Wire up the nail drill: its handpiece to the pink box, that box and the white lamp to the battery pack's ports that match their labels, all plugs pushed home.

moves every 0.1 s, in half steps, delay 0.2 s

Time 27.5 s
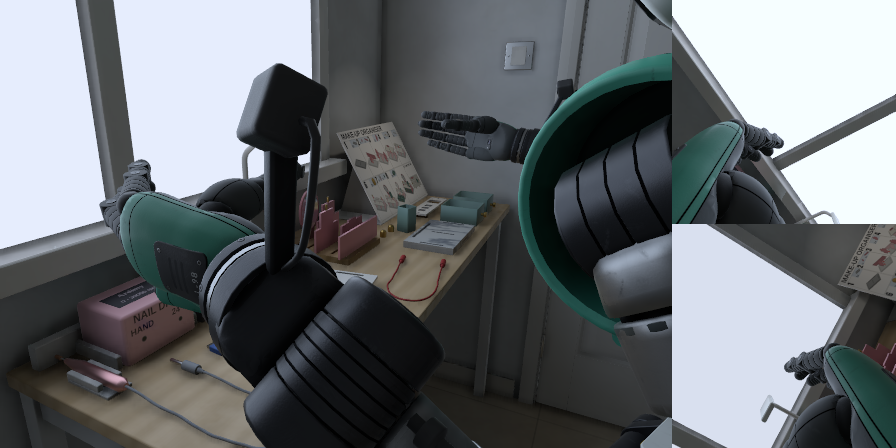C517 R545517464402484488488499599096t515488623i521606624m504606625r487607622l472604602e645588415 L478515340505483598600497494096t515512623i521394624m504394625r487393622l472396602e566577283

hold
Lm500502500
Li498500500m500519499r500511501l500502501
Li496500500m500544485r500542494l502524507
Li495500500m502556462r502564467l506554496
Lm502542456r503552448l507562468
Li498500500m502519468r502525456l504539454
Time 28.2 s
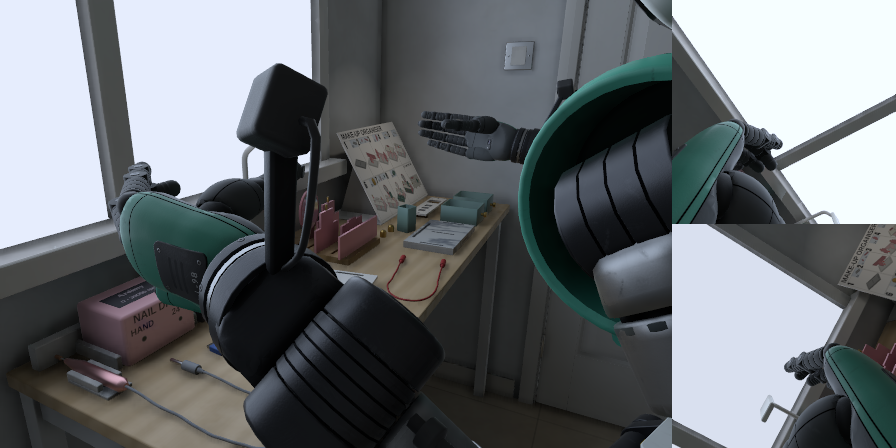C517 R545517464402484488488499599096t515488623i521606624m504606625r487607622l472604602e645588415 L478515340505483598600497494081t515512623i518394624m504438610r488436614l474422609e566577283

Ll502512462
Lm500501494
Lm500500495r500499495l501500494
Lr500500498l500500498 B501497501
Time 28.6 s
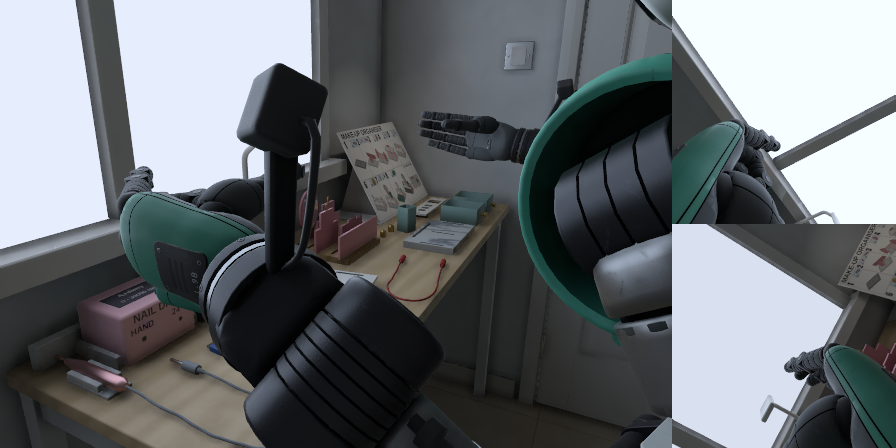C517 R545517464402484488488499599096t515488623i521606624m504606625r487607622l472604602e645588415 L478515340505483598600497494071t515512623i516395624m506457578r490461571l479461562e566577283

Lr500500498 B504491504
R501500501 Lr500500498 B509481508
Lr500500498 B514472511
B518462515
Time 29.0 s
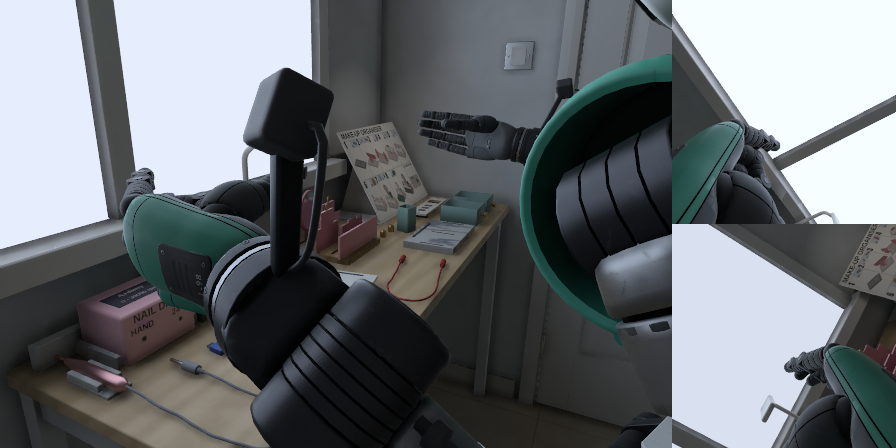C517 R545517466402484487487499599096t515488623i521606624m504606625r487607622l472604602e646588419 L480515341504483598600497495072t515512623i516395624m506456574r490460568l478461560e569577286

Lr500500499 B522454518
B526447521
B529442523
B531438526
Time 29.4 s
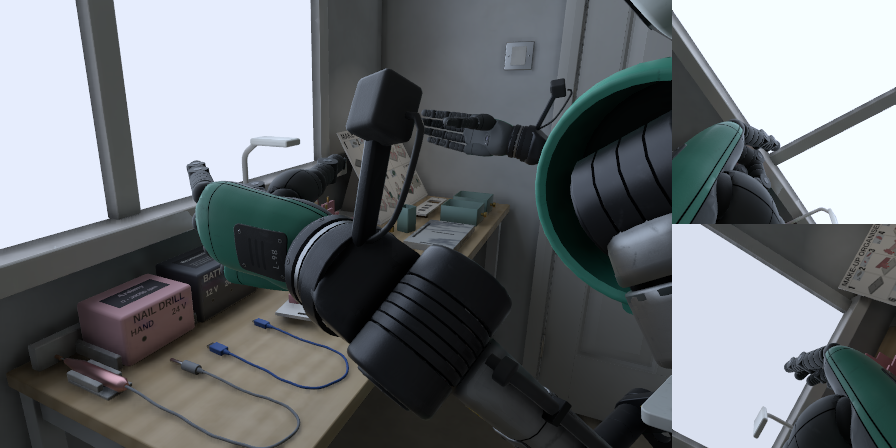C517 R549517480403484482482499598096t515488623i521606624m504606625r487607622l472604602e651588438 L489515352500483599600497500072t515512623i516395624m506456574r490460566l478461560e580577301

B532435527
B533433527
B533433526
B532435526
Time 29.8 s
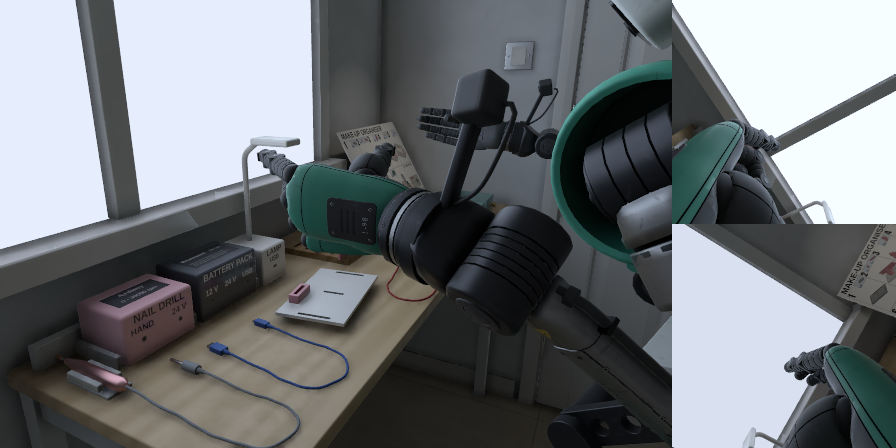C517 R552517501405484475475499597096t515488623i521606624m504606625r487607622l472604602e657588466 L502515369492483598600497507072t515512623i516395624m506456574r490460566l478461560e597577325

B530439525
B527444523
B524451520
B520458517
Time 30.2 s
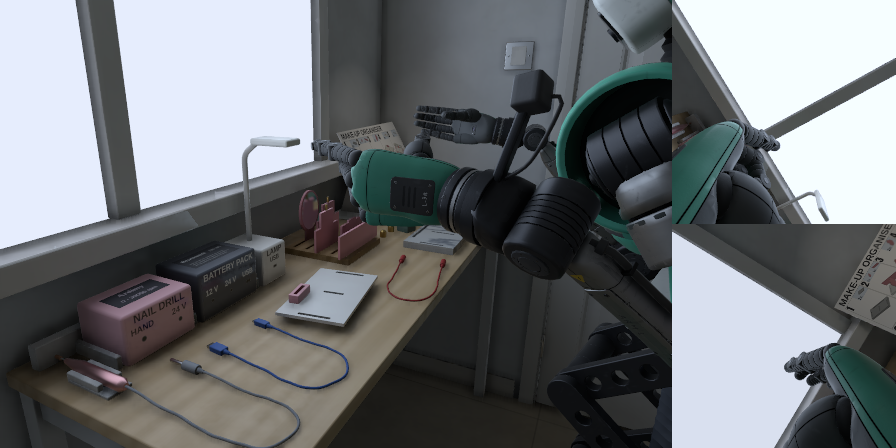C517 R554517522406484469468500595096t515488623i521606624m504606625r487607622l472604602e661588494 L513515387485483598599497514072t515512623i516395624m506456574r490460566l478461560e611577348

B516466513
B512475510
B507485506
hold
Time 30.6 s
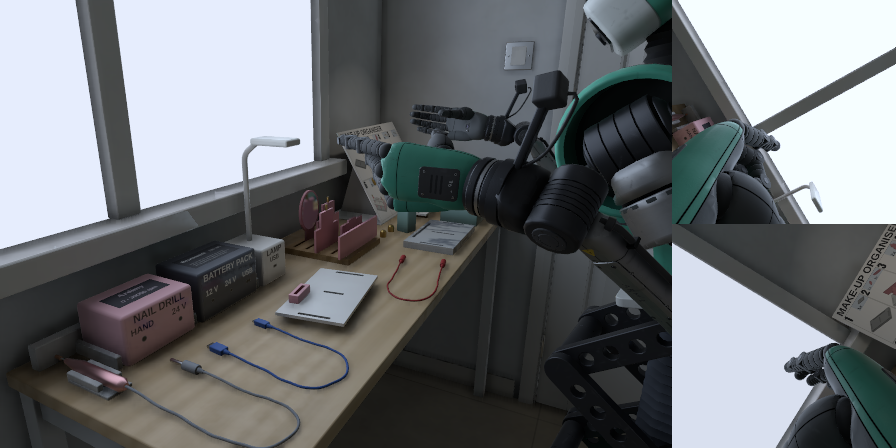C517 R554517534408483465465500593096t515488623i521606624m504606625r487607622l472604602e663588510 L519515397482483597598497518072t515512623i516395624m506456574r490460566l478461560e618577363

hold
hold
hold
hold
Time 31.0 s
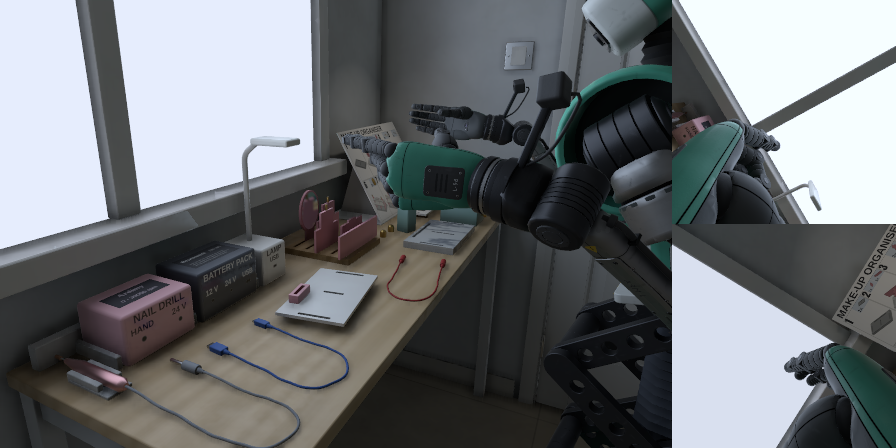C517 R554517534408484464464499593096t515488623i521606624m504606625r487607622l472604602e663588511 L520515397481483597598497519072t515512623i516395624m506456574r490460566l478461560e619577364

L501498502
hold
hold
hold
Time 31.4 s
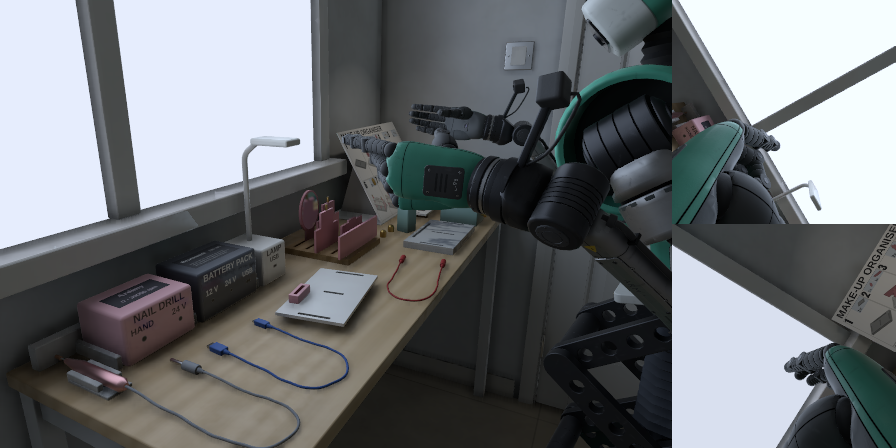C517 R554517535408484465464499593096t515488623i521606624m504606625r487607622l472604602e663588511 L520515398481483597598497519072t515512623i516395624m506456574r490460566l478461560e619577364

hold
E501500
E514501
E541502
E571503
E591503
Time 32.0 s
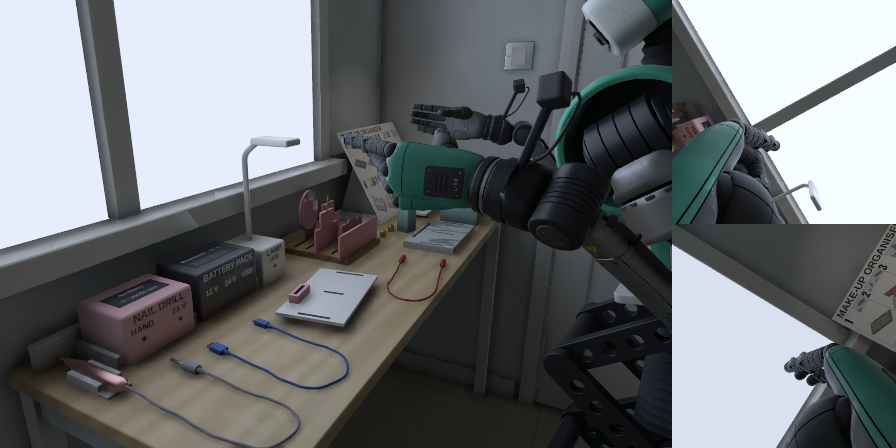C517 R554517534408484465464499593096t515488623i521606624m504606625r487607622l472604602e663588511 L520515398481483597598497519072t515512623i516395624m506456574r490460566l478461560e619577364

E589503
E565502
hold
hold
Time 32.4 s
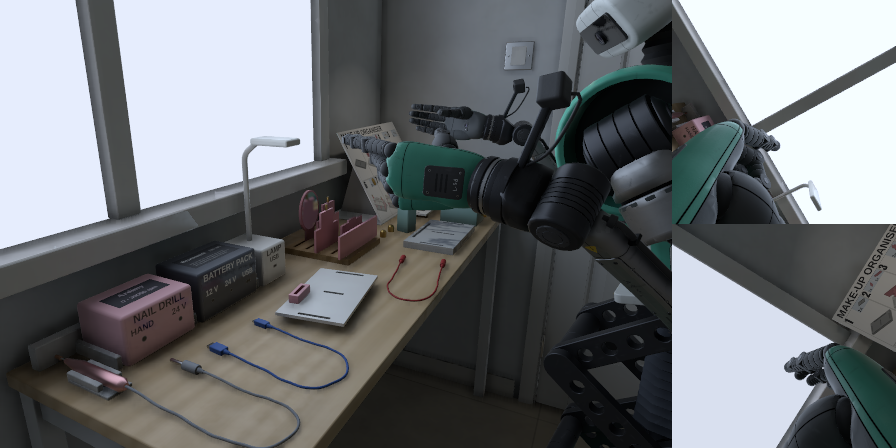C517 R554517534408484465464499593096t515488623i521606624m504606625r487607622l472604602e663588511 L520515398481483597598497519072t515512623i516395624m506456574r490460566l478461560e619577364

hold
hold
hold
hold
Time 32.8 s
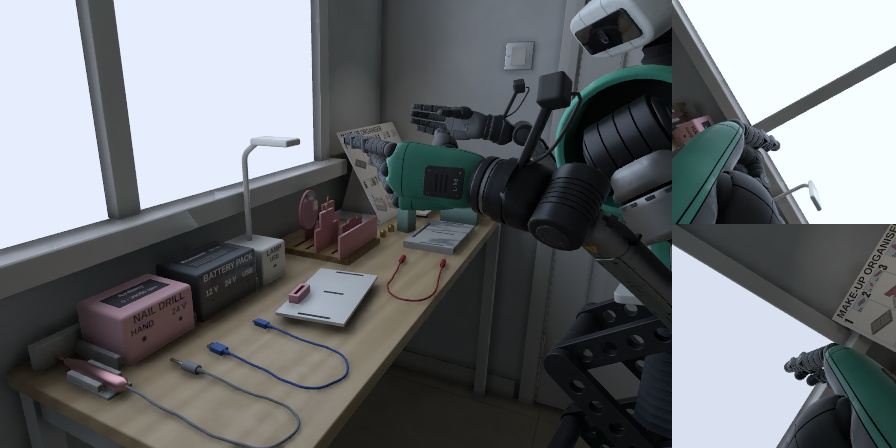C517 R554517534408484465464499593096t515488623i521606624m504606625r487607622l472604602e663588511 L520515398481483597598497519072t515512623i516395624m506456574r490460566l478461560e619577364

L490516497496496496500t500498500i500501500
L478534496491490493500t500493502i499507502
L461556493485482489500t500488501i500511501
L451570492481478488500t500486500i500515499
L447578491477476486500t500489497i500512495
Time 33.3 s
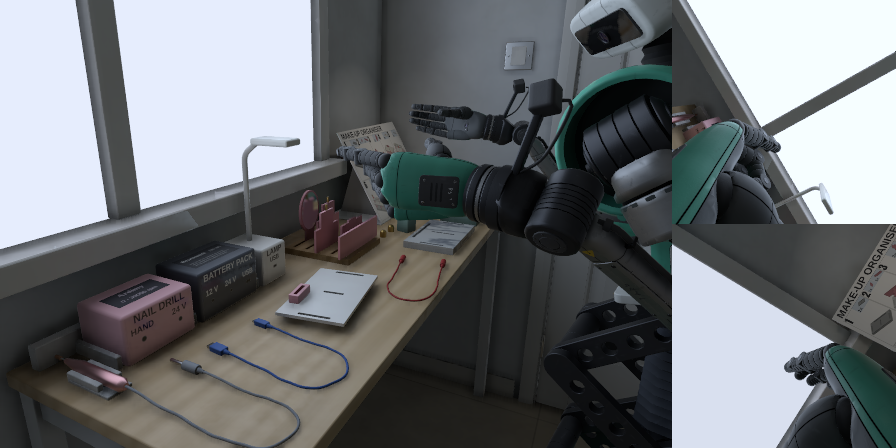C517 R554517534408484465464499593096t515488623i521606624m504606625r487607622l472604602e663588511 L515521397475489596597494525062t515506625i515401625m506456574r490460566l478461560e620576363

L445582491476474484500t500491492i500511488
L443582491476474484500t500489485i500511484
L443582491476474484500t501490485i501510487
L443582491476474484500t501489490i501510494
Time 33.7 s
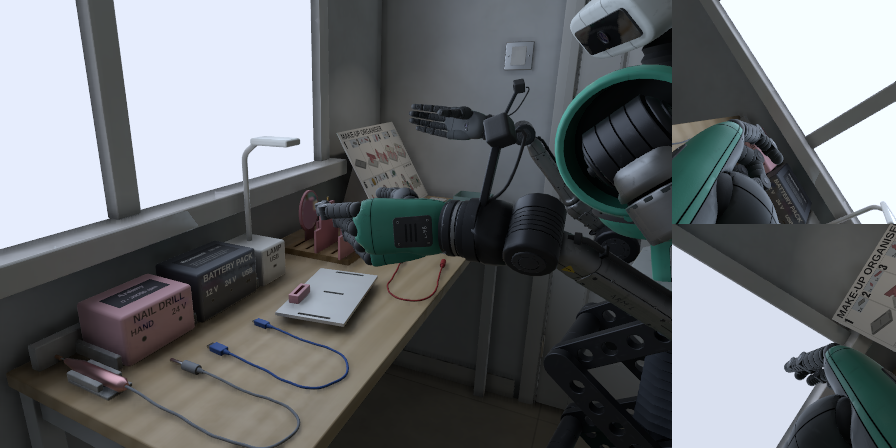C517 R554517534408484465464499593096t515488623i521606624m504606625r487607622l472604602e663588511 L503538395459507591590490542037t515490617i515419614m506456574r490460566l478461560e621572359

L443584493476474482500t501488496i501509499
L441584493476474482500t500493498i501505498m500500499r500499499l501500499
L441582493476474484500t500500499i500501500m501500500r500499500l501500500
L441582493476474484500t500500499i500501500m500500501
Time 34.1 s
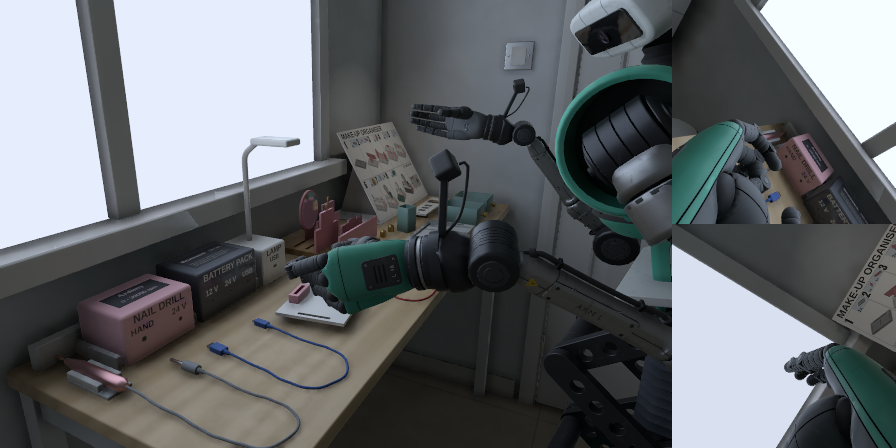C517 R554517534408484465464499593096t515488623i521606624m504606625r487607622l472604602e663588511 L491555393446525580581488558019t517477607i517430608m506456574r490460566l479461560e615575359

L441582495476474484500m500500501
L440580497476472484500t500498500
L440580501476472484500t501495499i501505498m500500499
L440572507476474484500t501487496i502513494m500500497r500500497l500500498
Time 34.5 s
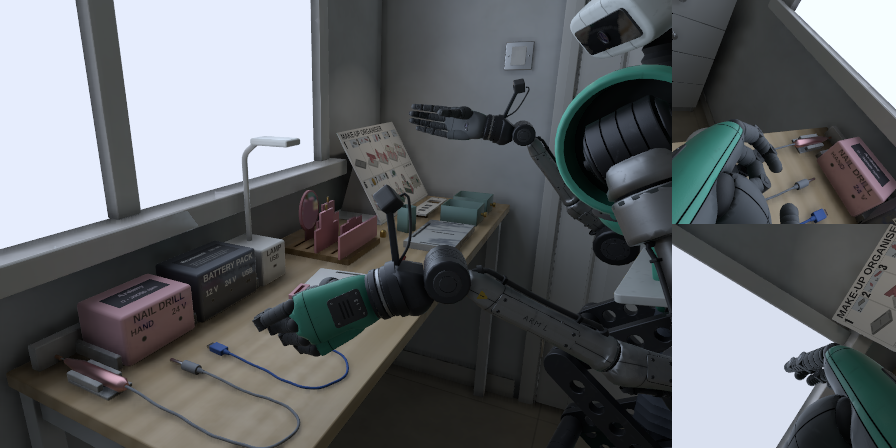C517 R554517534408484465464499593096t515488623i521606624m504606625r487607622l472604602e663588511 L479572391437543564568491573018t517477606i517431608m506457575r490460566l479461560e605582367

L443560515476476482500t500499500i500502500m500500499r500501500l499500500
L454526526476476482500i499496502m500500501r500500501l500500501
L467496533476478482500l500500501
L462494526478484480500e420498525
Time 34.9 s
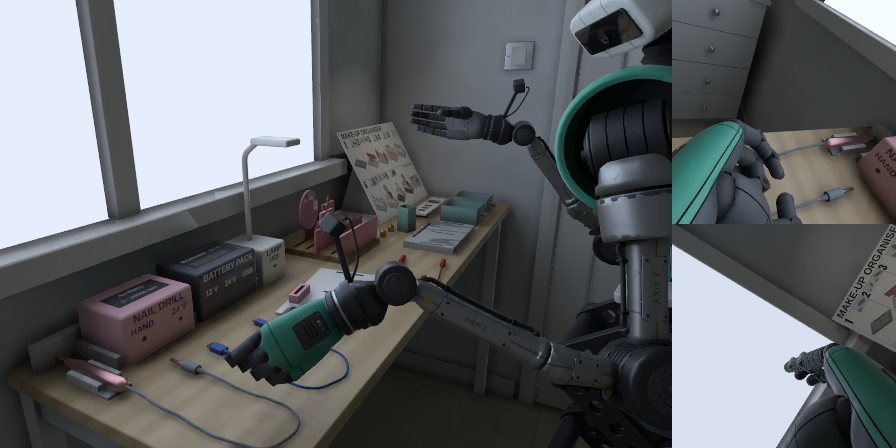C517 R554517534408484465464499593096t515488623i521606624m504606625r487607622l472604602e663588511 L468585393433559545554496584011t517472605i518436606m506457573r490460566l478461559e592588377

L451516514482492480500e419488511
L442536505486496479500e426484507
L446540503490498481500
L454534502493500485500
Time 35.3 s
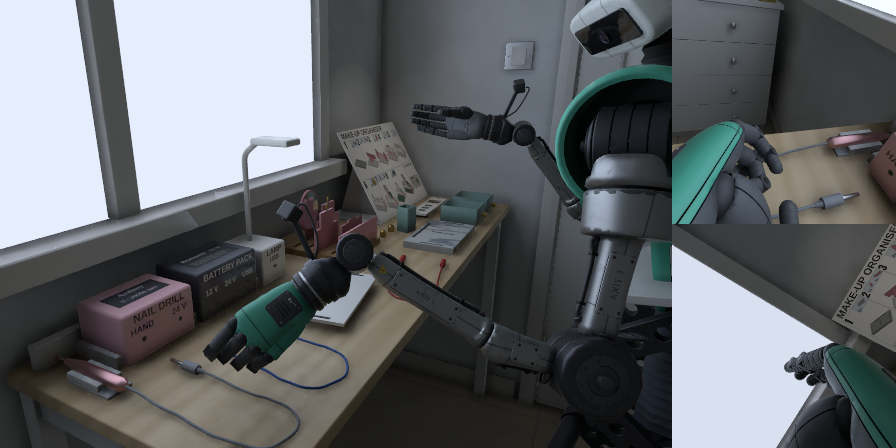C517 R554517534408484465464499593096t515488623i521606624m504606625r487607622l472604602e663588511 L459587396439573532547500588016t517475606i517432607m506457574r490460566l478461560e576586381

L466526501495500488500
L482514500495500494500
hold
hold
